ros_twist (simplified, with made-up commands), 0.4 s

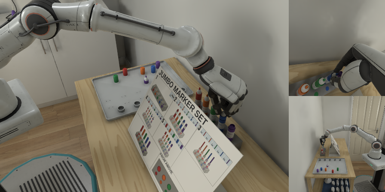R 685 -578 135, 1 -1 -100, 50 -86 2, 2, tips 22 51 176, 22 84 178, 10 64 89, -14 60 80, -31 60 72. Base. Camera 130 -900 715, 44 63 -64, 79 -61 -6

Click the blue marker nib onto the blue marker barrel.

twist: {linear: {x: -0.004, y: 0.006, z: -0.036}, angular: {x: 0.00, y: 0.00, z: 0.00}}
gripper: {position: 0.000}
thumb: {thumb_x: 0.000, thumb_y: 0.000, thumb_z: 0.000}
index: {index_x: 0.000, index_y: 0.000, index_z: 0.000}
middle: {middle_x: 0.000, middle_y: 0.000, middle_z: 0.000}
ring: {ring_x: 0.000, ring_y: 0.000, ring_z: 0.000}
little: {little_x: 0.000, little_y: 0.000, little_z: 0.000}
cmd_vel: {linear: {x: 0.000, y: 0.000}, angular: {z: 0.000}}
